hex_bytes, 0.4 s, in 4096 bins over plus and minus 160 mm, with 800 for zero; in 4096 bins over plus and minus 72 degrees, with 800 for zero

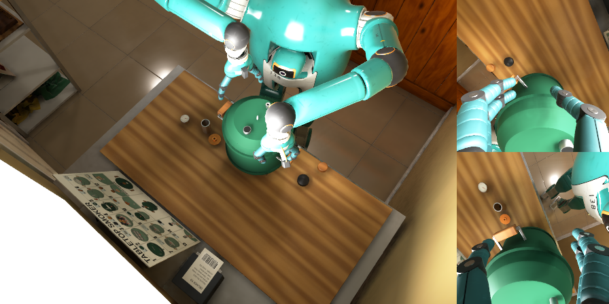R -22 961 687, 1 100 2, 87 -2 48, 126, tips 0 -73 146, 12 71 147, -12 72 147. L 79 963 431, 1 100 1, -98 1 -18, 55, tips 0 37 146, 12 -35 147, -12 -35 147. Base. Camera 2087, -6 90 42, 100 6 0

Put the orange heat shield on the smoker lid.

ABD5647107DE7CC6F73F28008667FE8007617F88007667F77823BE7E27F680166EA8680079F7FA8008497FA8008617FA800800800
